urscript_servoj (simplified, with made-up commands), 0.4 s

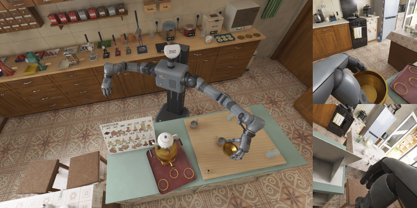R joints 5 81 30 125 83 -80 23, 503 -369 345, 18 3 -98, 97 17 18, 28, tips 17 25 123, 26 69 125, 6 69 124, -13 40 66. L joints 19 77 23 73 85 -82 20, 543 627 302, 22 -48 -85, -91 -41 -1, 86, tips 16 5 124, 28 -97 125, 6 -98 125, -14 -43 56. Torso joints 537. Base. Camera 1007 412 1238, -51 -33 -80, -45 89 -8
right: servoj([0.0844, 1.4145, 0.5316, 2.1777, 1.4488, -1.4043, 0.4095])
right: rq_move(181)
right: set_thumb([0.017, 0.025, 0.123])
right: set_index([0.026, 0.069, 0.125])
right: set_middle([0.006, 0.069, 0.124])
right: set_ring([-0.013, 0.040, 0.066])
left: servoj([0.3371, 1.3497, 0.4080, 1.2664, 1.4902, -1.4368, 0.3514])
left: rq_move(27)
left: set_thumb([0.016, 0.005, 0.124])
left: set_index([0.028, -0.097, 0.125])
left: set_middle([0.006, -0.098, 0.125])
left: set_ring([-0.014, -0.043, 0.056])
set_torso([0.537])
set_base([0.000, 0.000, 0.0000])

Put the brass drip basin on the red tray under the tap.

right: servoj([0.0802, 1.4086, 0.5389, 2.1777, 1.4485, -1.4084, 0.4051])
right: set_index([0.026, 0.069, 0.124])
left: servoj([0.3443, 1.3501, 0.4001, 1.2680, 1.4892, -1.4357, 0.3558])
left: rq_move(66)
left: set_thumb([0.018, -0.015, 0.126])
left: set_index([0.027, -0.084, 0.127])
left: set_middle([0.006, -0.088, 0.125])
left: set_ring([-0.013, -0.042, 0.056])
set_base([0.010, -0.001, -0.1951])
